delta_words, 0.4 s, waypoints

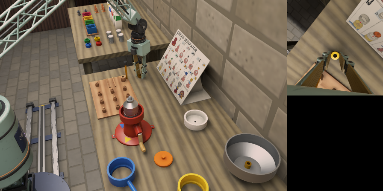R -61 957 1429, 0 100 0, 78 0 -63, 35. Camera 974, -3 62 78, 100 4 0

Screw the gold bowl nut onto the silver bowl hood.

R left 7 up 99 near 114 ccw 20 close 13
